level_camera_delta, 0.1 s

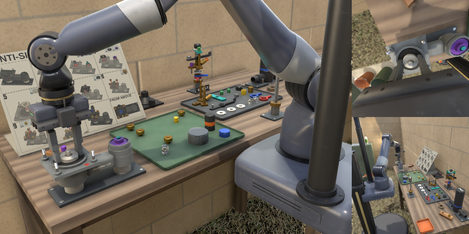R -251 342 662, 0 100 0, 79 0 62, 39. Base. Camera 443, -2 37 93, 100 4 0

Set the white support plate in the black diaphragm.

R500500500500500500510 B500500500
